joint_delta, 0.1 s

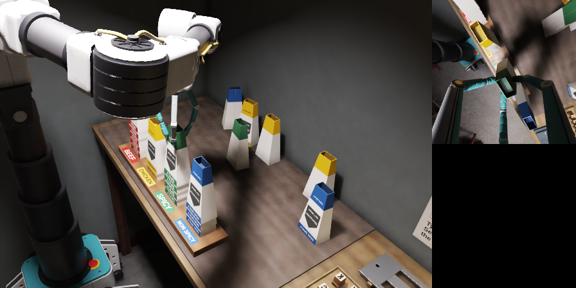R joints 86 79 -95 124 -93 84 -74, 337 -296 1056, -4 2 -100, 50 -87 -4, 39, tips 0 -26 199, 25 14 200, -21 10 199. Torso joints 513. Base. Camera -37 -1039 1616, 46 67 -58, 84 -55 3

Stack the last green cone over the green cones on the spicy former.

R513502512504516519501516t500490500i509505499m489507500 B500500500
